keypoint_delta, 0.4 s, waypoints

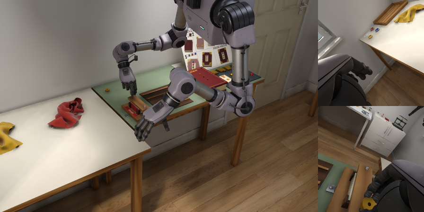R -106 940 1553, 11 99 -1, 34 -5 -94, 19, tips 15 27 124, 22 61 126, 5 62 125, -12 42 56, -28 40 51. L 7 767 986, 0 100 0, 94 0 34, 96, tips 15 12 123, 26 -105 124, 5 -106 125, -16 -106 122, -40 -102 103. Base. Camera 1039, 2 55 83, 100 -4 0

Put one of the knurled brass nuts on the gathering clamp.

R501504500505498486495500514t502522493i499488496m500490495r500500501l500500500 L500501500500499500500499501t500500500 B500500500
